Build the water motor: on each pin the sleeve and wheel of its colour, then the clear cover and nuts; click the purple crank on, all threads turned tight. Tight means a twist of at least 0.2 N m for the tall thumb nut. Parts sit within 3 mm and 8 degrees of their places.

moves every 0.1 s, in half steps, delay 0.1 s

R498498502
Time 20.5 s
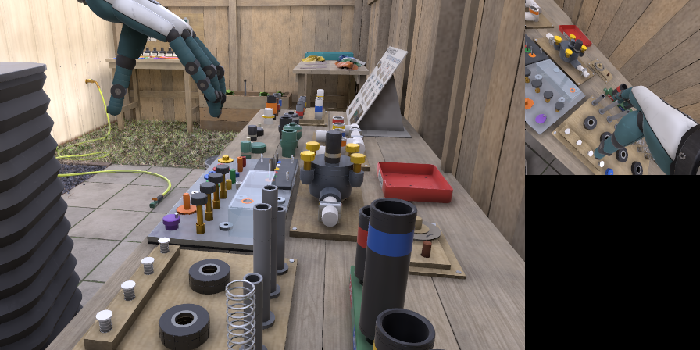C519 R473522375500600500600500508096t515488623i521606624m504606625r487607622l472604602e404427323

Rm500498500
Ri498500500m500481499r500489501l500498501
R500496504i496500500m500456485r500458494l502476507
Ri495500500m502446462r502437467l506446496
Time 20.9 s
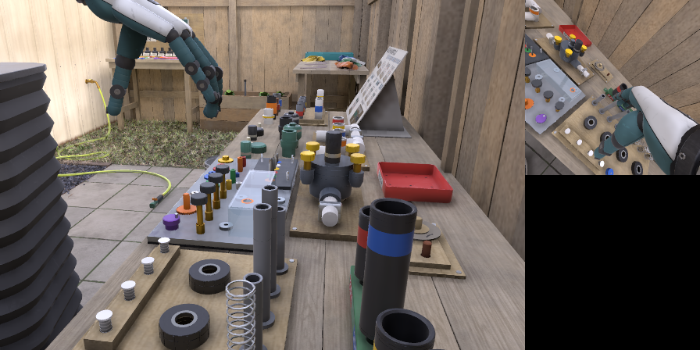C519 R472522375500600500600500508096t515488623i520606624m504592625r487598623l472602604e404427322

Rm502461457r503451448l507440468
Ri498500500m502484471l505464455
Rl501490466
Rm500499494l500501485
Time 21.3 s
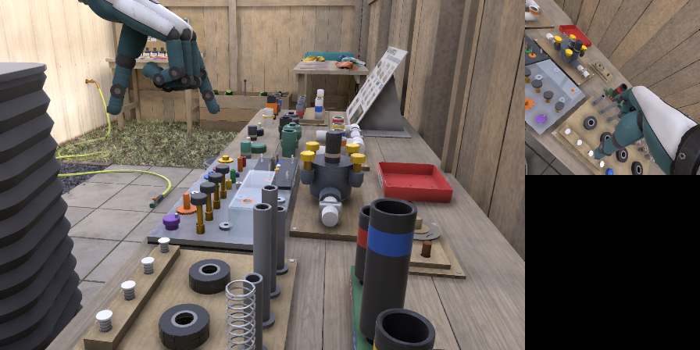C519 R473522375500600500600500508071t515488623i516605624m506544580r490539572l479538569e404427323

Rm500500495r500501495
R498492502l500501497
R498478502e496486496
R498460502e496464498
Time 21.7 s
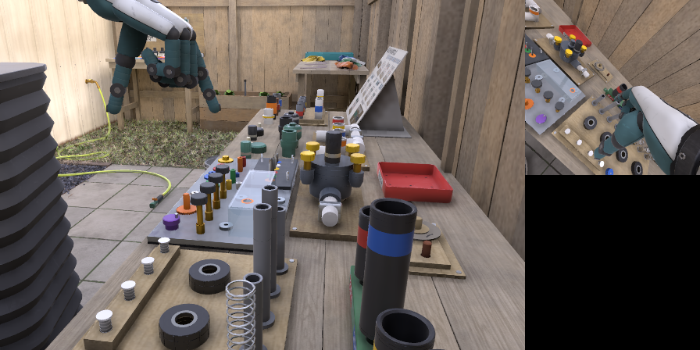C519 R473522375500600500600500508072t515488623i515606624m506544574r490540566l478539560e404427322

R500442504e496446500
R498442504e494448500
R498448502e494454498
R500452502e498456498
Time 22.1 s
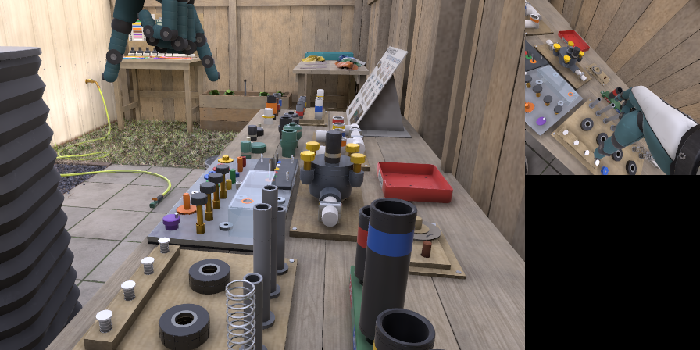C519 R472512375500600500600500508072t515488623i515606624m506544574r490540566l478539560e403418323

R500454502e500456498
R500460502e504458500
R500472502e506468498
hold
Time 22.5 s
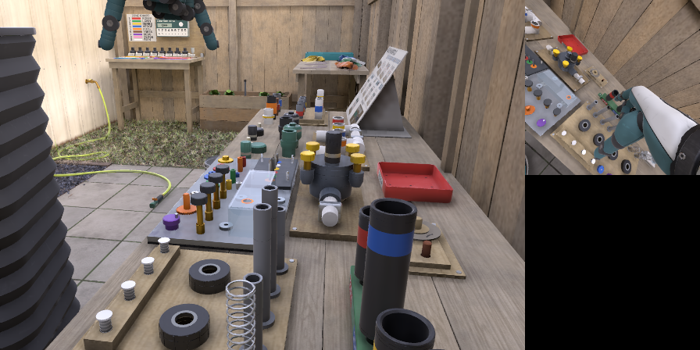C519 R473503375500600500600500508072t515488623i515606624m506544574r490540566l478539559e404408324

hold
R498500504
hold
hold
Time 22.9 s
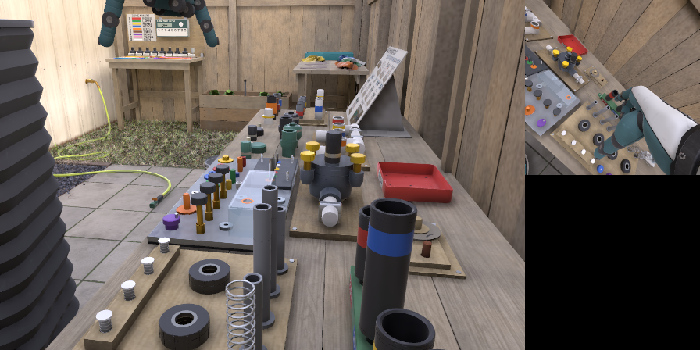C519 R473503375500600500600500508072t515488623i515606624m506544574r490540566l478539559e405406324

hold
R500496502
R504494496500502498500
R508490488498506494500
R512484480498508492500
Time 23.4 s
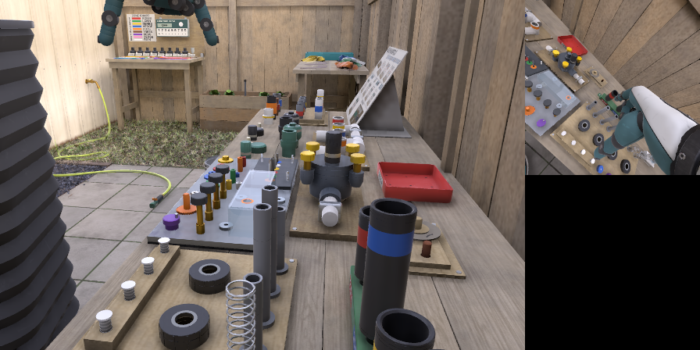C519 R473503374500600500600500508072t515488623i515606624m506544574r490540566l478539559e404406324

R514482472498510490500
R518478464498514488500
R521476454496518486500
R521474448496520484500
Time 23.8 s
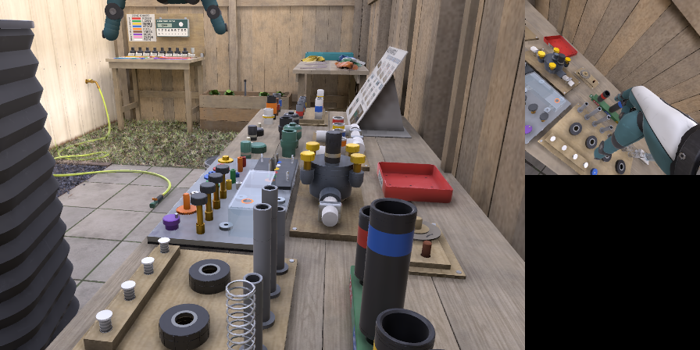C519 R476500368507600499600493501072t515488623i515606624m506544574r490540566l478539559e400410320

R519472440496524482500
R517474432496528482500
R513476426496530484500
R507480424496532486500
